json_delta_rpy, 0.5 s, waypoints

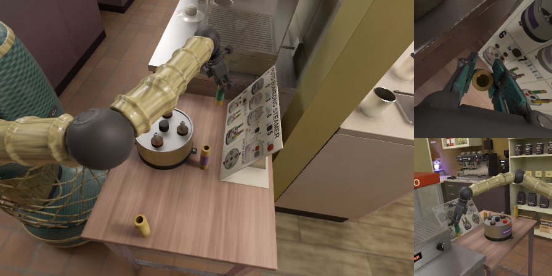R 833 161 155, 40 20 -90, 45 -89 0, 30. Camera 710 -579 756, 7 61 -79, 100 1 10

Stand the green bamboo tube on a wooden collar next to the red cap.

{"arm": {"position": {"x": -68.3, "y": -47.2, "z": 77.9}, "rotation": {"roll": 0.2, "pitch": 0.3, "yaw": -1.4}, "grip": 0.18}}
